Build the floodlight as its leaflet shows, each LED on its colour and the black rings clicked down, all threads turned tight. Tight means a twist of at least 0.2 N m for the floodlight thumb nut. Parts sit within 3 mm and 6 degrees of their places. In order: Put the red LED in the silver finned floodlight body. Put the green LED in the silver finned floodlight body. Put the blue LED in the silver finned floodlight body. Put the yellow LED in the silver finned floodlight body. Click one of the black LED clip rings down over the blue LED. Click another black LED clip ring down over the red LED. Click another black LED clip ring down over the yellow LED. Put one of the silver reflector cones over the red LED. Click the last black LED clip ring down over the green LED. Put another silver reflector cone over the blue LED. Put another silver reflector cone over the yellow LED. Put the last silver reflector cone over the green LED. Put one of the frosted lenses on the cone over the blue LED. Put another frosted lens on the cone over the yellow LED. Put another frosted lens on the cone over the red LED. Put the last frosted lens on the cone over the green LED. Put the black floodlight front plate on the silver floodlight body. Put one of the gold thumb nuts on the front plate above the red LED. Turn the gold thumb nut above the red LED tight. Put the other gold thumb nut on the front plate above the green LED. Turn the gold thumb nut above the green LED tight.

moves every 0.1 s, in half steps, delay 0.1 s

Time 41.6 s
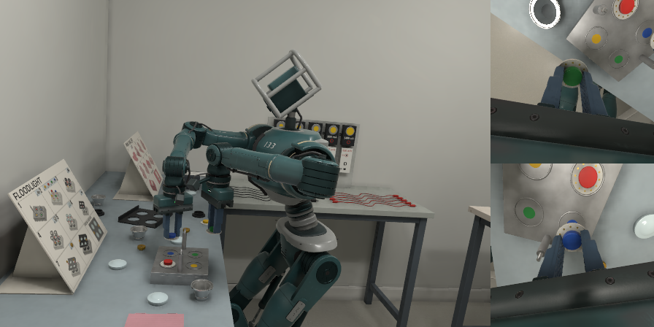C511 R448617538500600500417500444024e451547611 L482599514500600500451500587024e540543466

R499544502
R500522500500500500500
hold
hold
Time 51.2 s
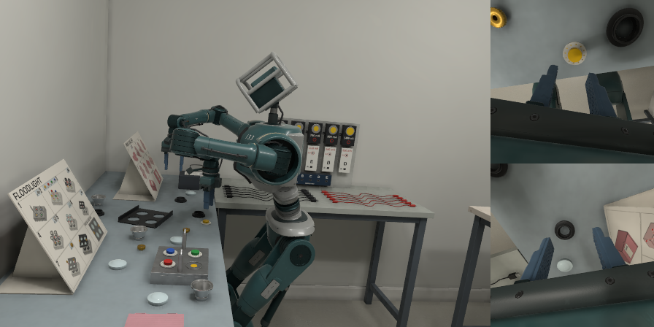C511 R424599689500600500400500500055e467537750 L469621633500600500528500596040e452545563

hold
hold
L497516501
L495538504
L494562505
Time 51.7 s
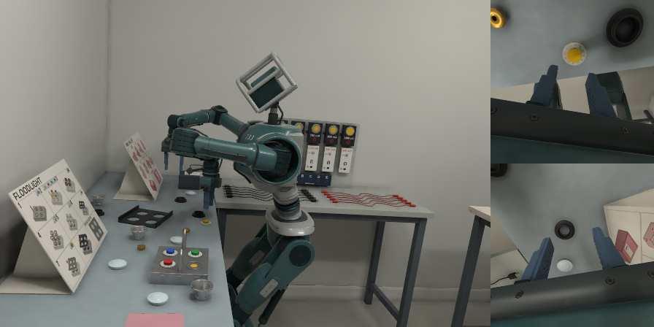C511 R424599689500600500400500500055e467537750 L469622633500600500528500596040e452546563

L494576505
L495564504
L497542501
L500520500
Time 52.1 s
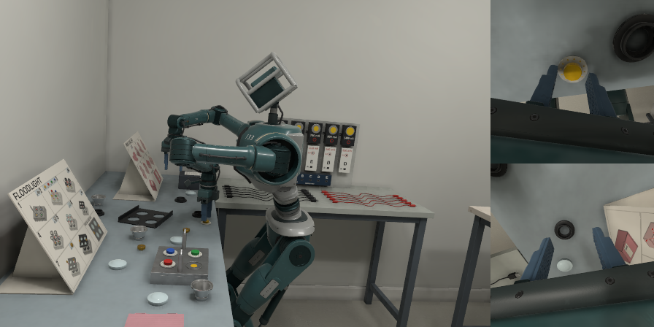C511 R424599689500600500400500500055e467537750 L468635634501600500528500596040e450554566

hold
hold
L500500500500500500477
hold
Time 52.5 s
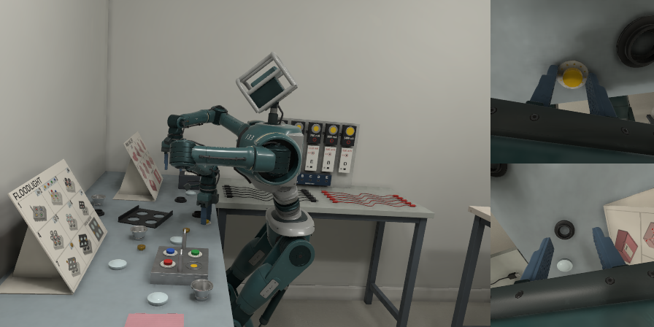C511 R424599689500600500400500500055e467537750 L468638634500600500528500596040e450556566

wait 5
L500500500500500500490
hold
hold
hold
hold
R500500514 L500488500
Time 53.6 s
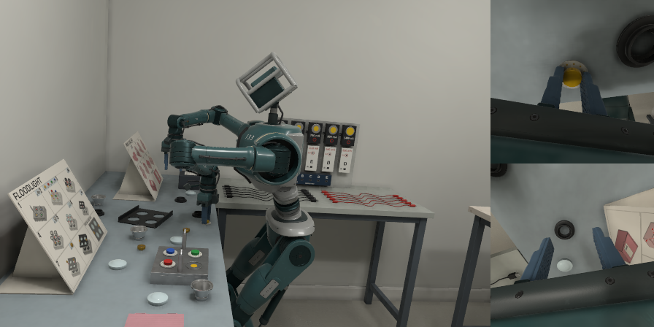C511 R424599689500600500400500500055e467537750 L468638634500600500528500596024e450556566

R499500533 L501474496
R500498563 L499466466499500497500
R500496585 L499468431
R500496602 L498468407499500494500e530466404
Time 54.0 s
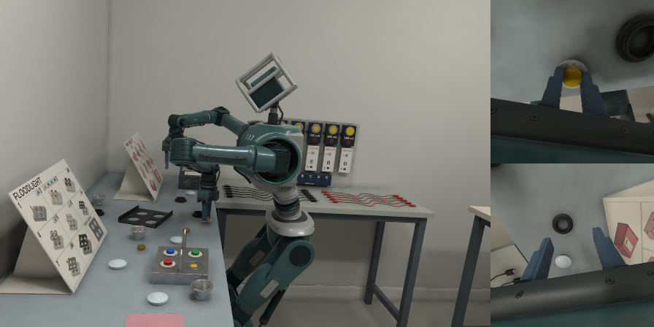C511 R424599696500600500400500500055e471539754 L468633632501600500528500596024e451553563

R499498611502500501500 L498470397e542466393
R498500615 L497472391497500493500e554470389
R498500615503500499500 L498476390e566476390
R498500615503500499500 L500478391498500496500e577480391
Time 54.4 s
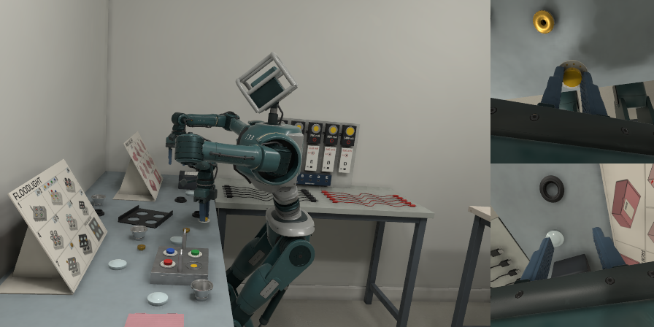C511 R424598718500600500400500500055e484546763 L468627611504600499528499596024e460546541

R497502617 L501478389498502496500e589486399
R498504615504500501500 L501480389498500496500e600492404
R500508614 L501482389e609500412
R498512615 L503482390498500499500e616508422
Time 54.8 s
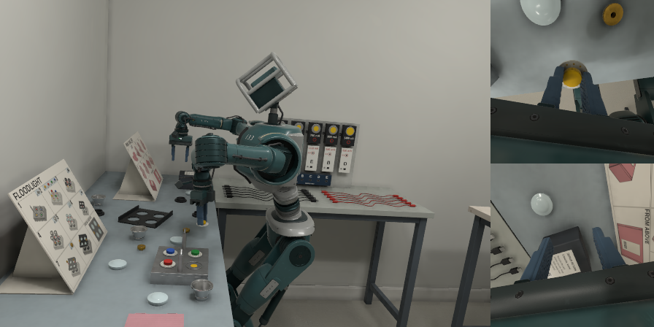C511 R424599742500600501400500500055e494551766 L468622588507600498529499596024e478543519

R498516613502502501500 L504482389e623514434
R498522613 L504484389e623522448
R498524613504502501500 L502484387
R501528612507500500500 L499484388
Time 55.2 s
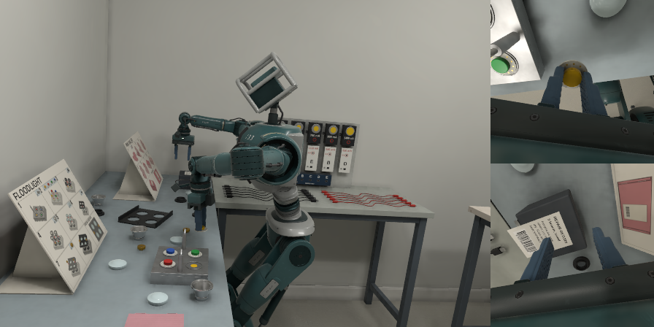C511 R424602766500600502400500501055e498554768 L469619565508600498529499596024e504546504

R500534609507500500500 L499482388499500502500
R501542608507500500500 L499480388499500504500
R501546605509498501500 L499480388501500506500
R501548598 L496482393500500507500
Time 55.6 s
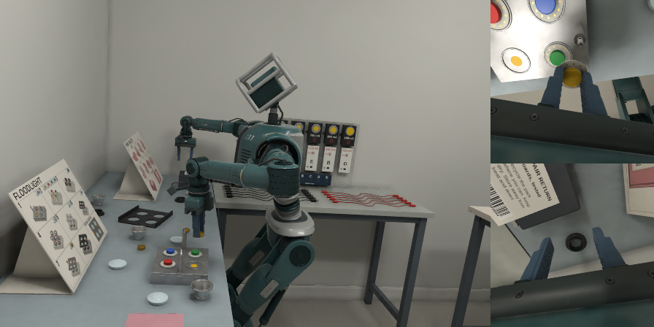C511 R425609789501600505400501501055e496554767 L469615542506600499529499596024e528555500

R499546587506498502500 L495484405500500507500
R497536564 L495486429500500507500
R499524540504500501500 L496490453
R498510518e486494493
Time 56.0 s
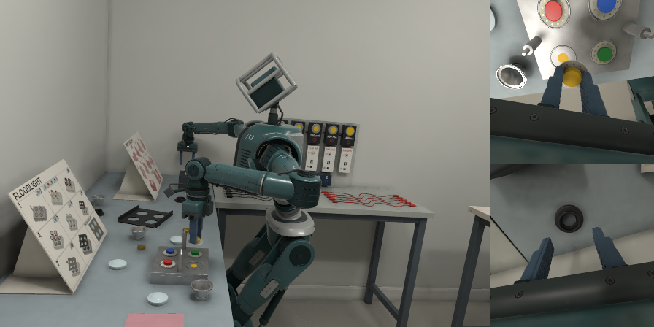C511 R425618807500600509400500500055e489554765 L469612523502600500529499596024e540560501

R498504506502500501500 L500500493e502508501
hold
L500500500501498503500
L499498502
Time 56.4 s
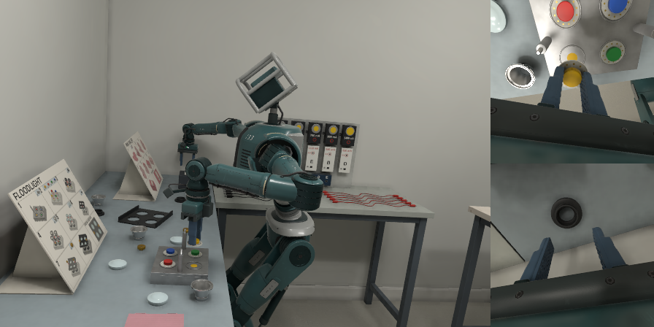C511 R425620810500599510400500500055e488553765 L469611520501600500529500596024e541562502

L499500502500500500500
hold
L500502500
L501514498
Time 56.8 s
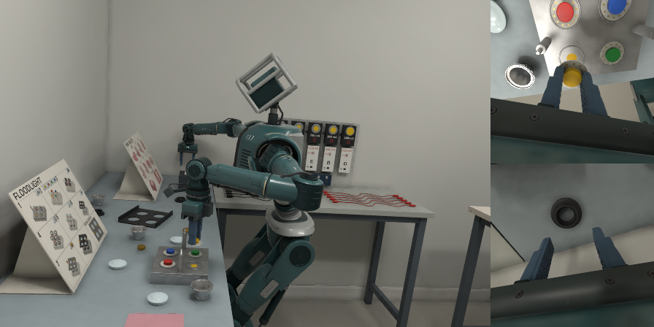C511 R425619810500599510400500500055e488553765 L469611520500600500528500596024e541561502

L502530497
L504556498
L503572499
L503564499
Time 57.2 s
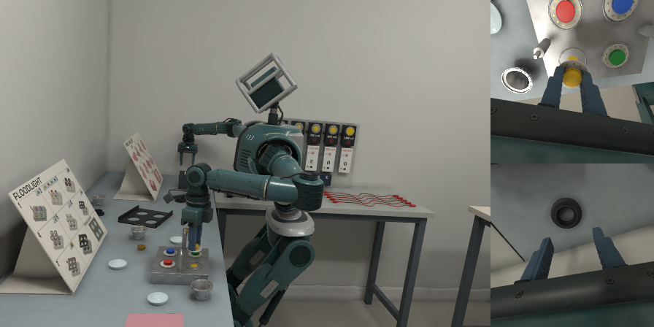C511 R425619810500599510400500500055e488553765 L469618520501600500528500596024e542562502

L500542500
L500520500
L500508500
hold
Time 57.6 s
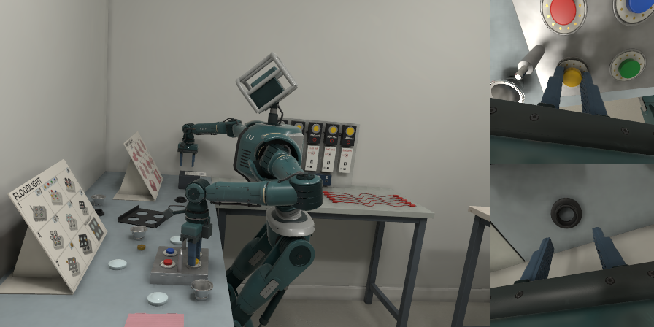C511 R425619810500599510400500500055e488553765 L470627519501600500529500596024e541561502

hold
L499506502
L501512503
hold
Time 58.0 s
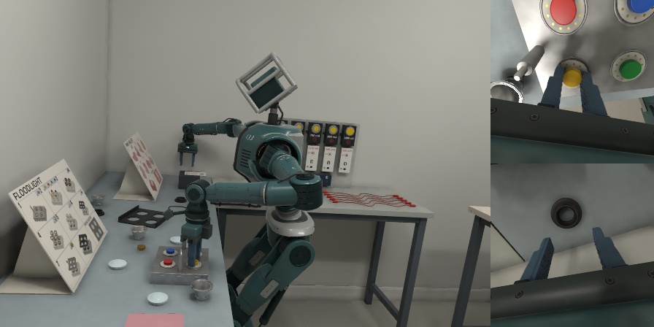C511 R425619810500599510400500500055e488553765 L470628520500600500529500596024e541561502

hold
L500504500501500498511
hold
hold
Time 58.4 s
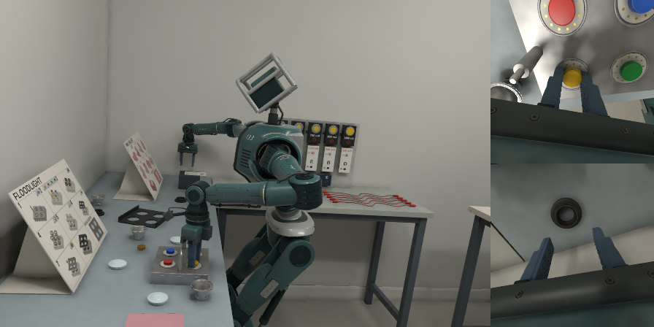C511 R425620810500599510400500500055e488553765 L470629520501600499529500596028e541561502

hold
hold
hold
L501488498
L501474503502498501520
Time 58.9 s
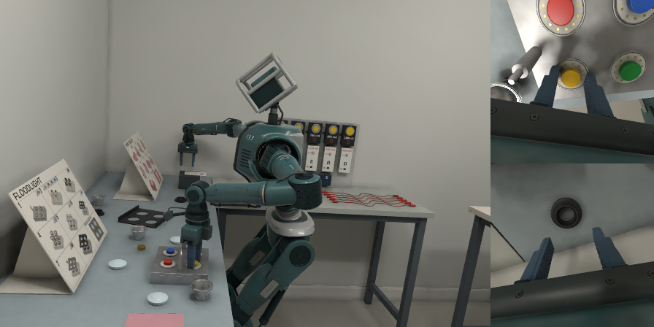C511 R425620810500599510400500500055e488553765 L470629520501600500529500596035e541561502

L500470536501494506500
L500474575501490506500
L500482602501490506500
L498486613502490504500
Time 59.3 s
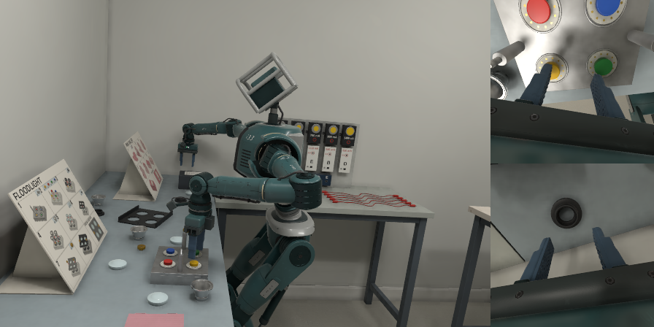C511 R425619810500599510400500500055e488553765 L469623530498600500524500597055e541560502

L495490618500490500500
L492494618499492494500e378454501
L490498617499496487500e348442517
L487500615498500482500e330440539
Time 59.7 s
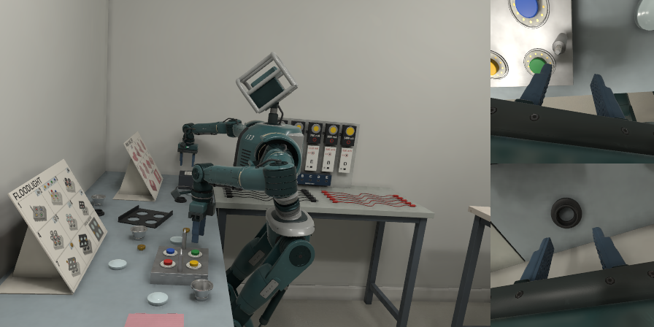C511 R425619810500599510400500500055e488553765 L468621554498600500518501598055e523554500

R500500500 L484504615496502478500e324452561
L484504615496506478500e337466582
L485502618499508484500e360480591
L487502617502508494500e385488593
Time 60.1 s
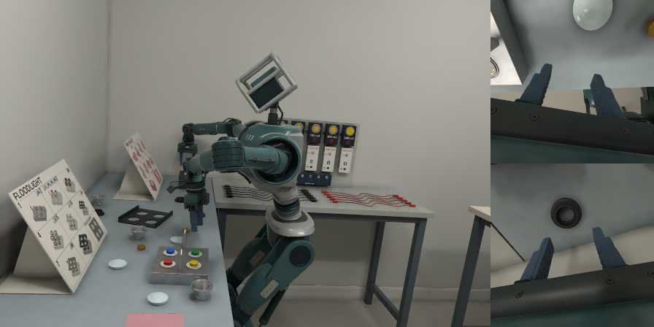C511 R425620810500599510400500500055e488553765 L465622578513599496521501598055e488544512

L492500618502506504500
L492498618504506512500
L492496621504506515500
L491496620506504516500
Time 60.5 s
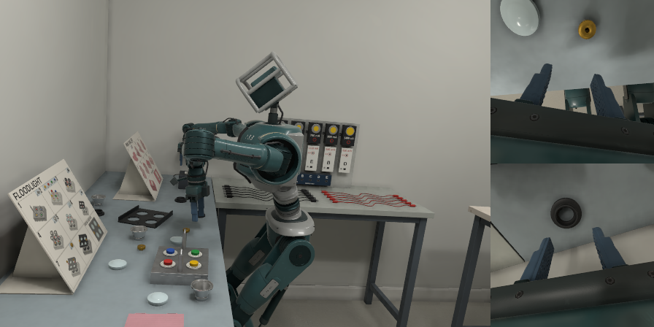C511 R425619810500599510400500500055e488553765 L463622603509600497526501597055e466542532

L492496618505504511500
L492496618504502508500e457496611
L492496618
L492496618502500504500
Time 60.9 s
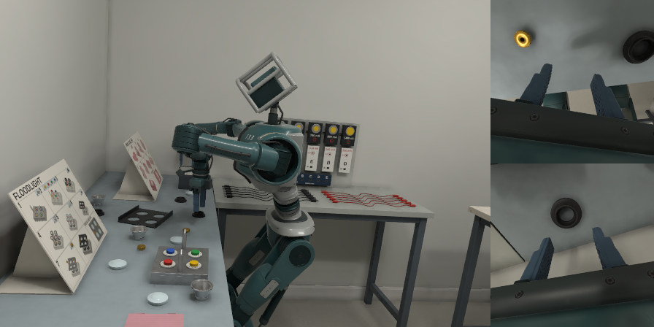C511 R425619810500599510400500500055e488553765 L461621628502600499528500596055e454541555

L495496613
L498496603
L497498575
L496498548
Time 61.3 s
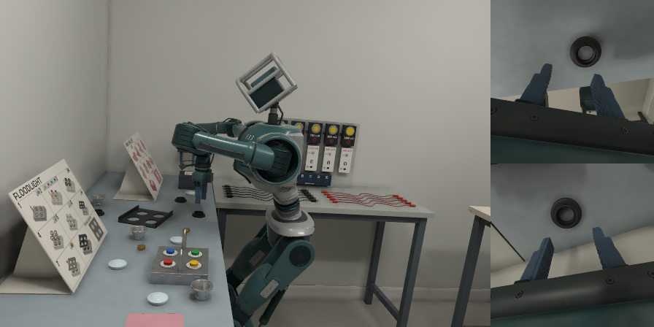C511 R425619810500599510400500500055e488553765 L460620651501600500528500596055e451543578

L499498523502502501500
L500500507
hold
hold
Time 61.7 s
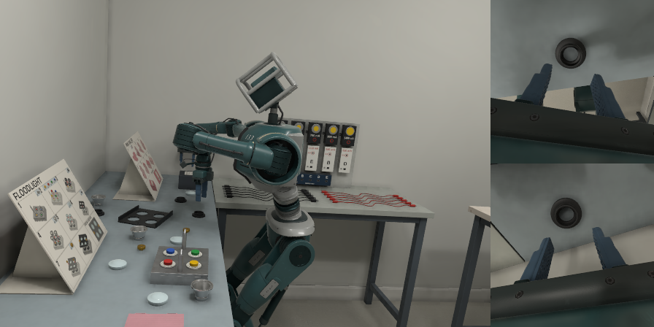C511 R425619810500599510400500500055e488553765 L460620655500600500529500596055e451544584

hold
L498516499
L495536497
L495562497
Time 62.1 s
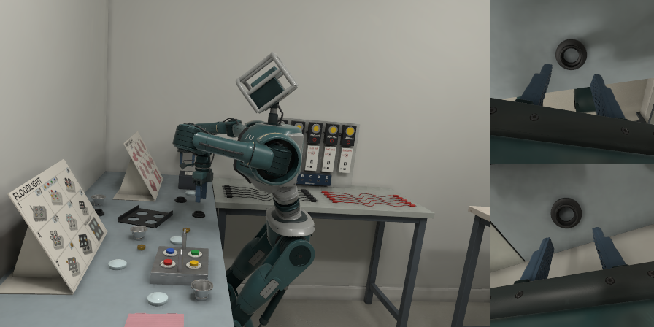C511 R425619810500599510400500500055e488553765 L459622655500600500529500596055e451544584

L494576498
L496566499
L497542498
L499520497
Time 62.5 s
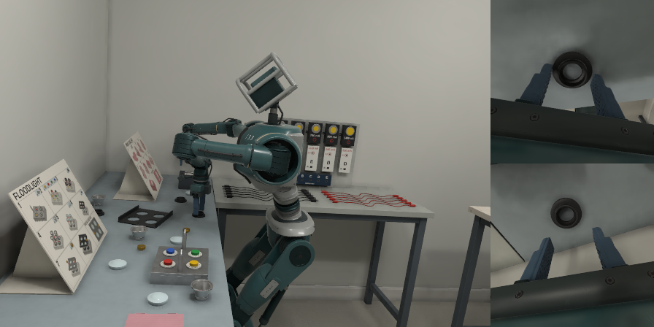C511 R425619810500599510400500500055e488553765 L458636654501600500529500596055e450552585

hold
hold
L500502500499498502478
hold
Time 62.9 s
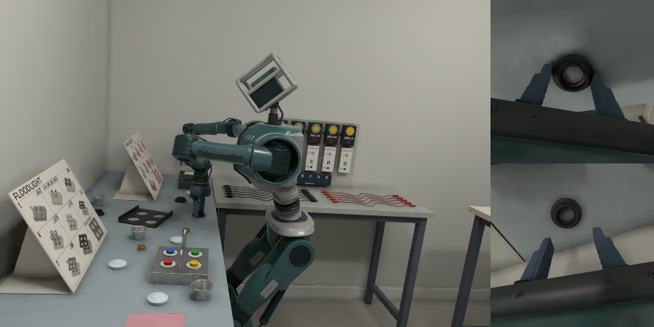C511 R425619810500599510400500500055e488553765 L458637654500600500529499596055e450553585

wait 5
L500504500500500500490
hold
hold
hold
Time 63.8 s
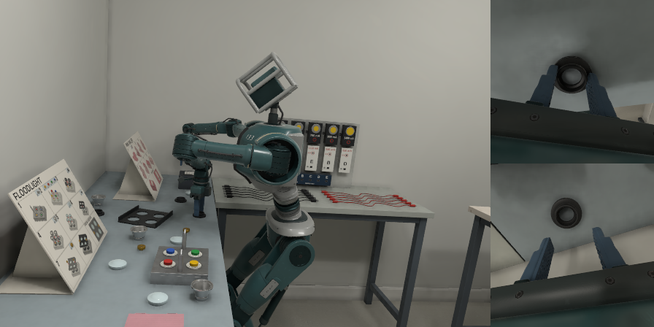C511 R425619810500599510400500500055e488553765 L458637654500600500528500596040e450553586

hold
R504518498
R505538496
R508564496
R508578496
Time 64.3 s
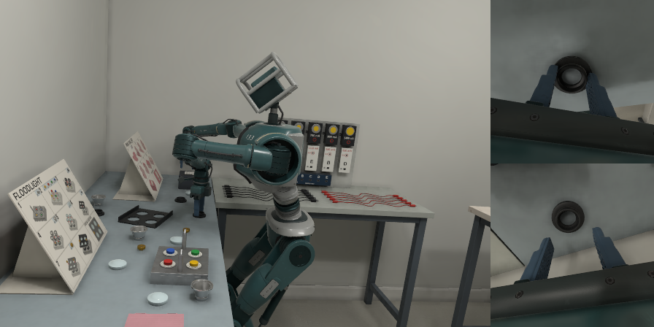C511 R426624809500599510400500500055e488554765 L458637654499600500528500596040e450553586

R507566497
R503542499
R498520499
hold
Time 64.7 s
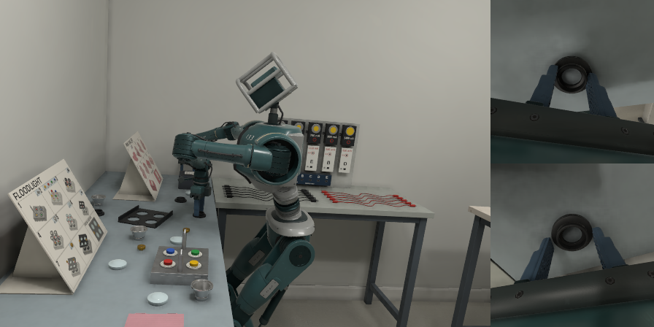C511 R427636809500599510400500500055e486557764 L458637655499600500528500596040e450553586

hold
hold
R500500500500500500478
L501504498
hold
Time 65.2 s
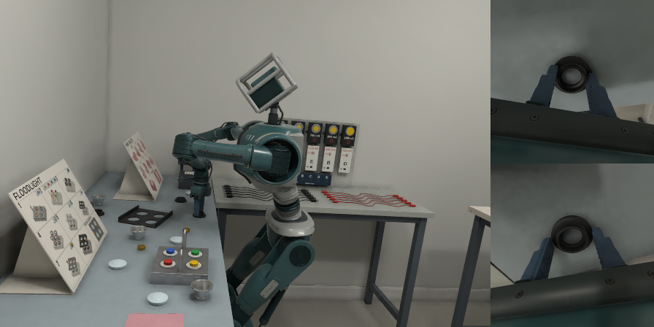C511 R427637809500599510400500500050e486557764 L458637655499600500528500596040e450553586

hold
R502502501
hold
R502502501500500500490
hold
R500502500
hold
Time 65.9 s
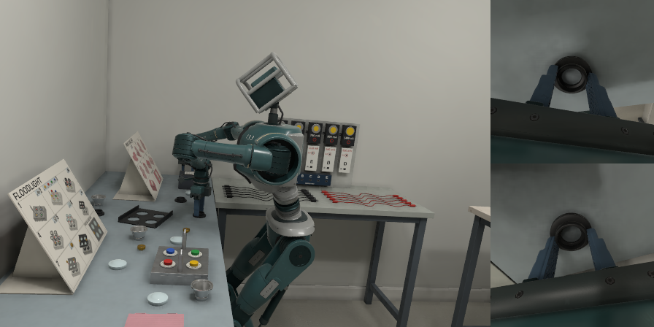C511 R427636809500599510400500500041e486557764 L458637654499600500528500596040e450553586

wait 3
R500488500 L500492500
R499470497 L501478496
R496442488 L505456482
R496420471 L510440464
R493414447498500499500 L514430444500502500500
